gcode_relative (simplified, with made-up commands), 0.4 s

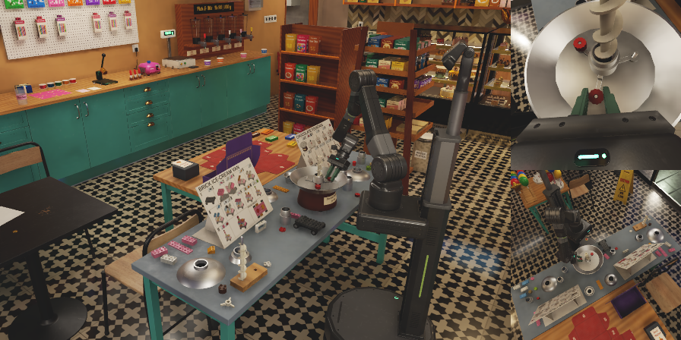R 341 -240 137, 36 50 -79, 81 -59 0, 27. Base. Camera 130 1826 1093, 26 -87 -41, -96 -29 0

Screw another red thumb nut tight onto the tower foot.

G91 G1 X0.7 Y-0.2 Z0.2 A0.0 B-0.1 C-19.6 S0.5
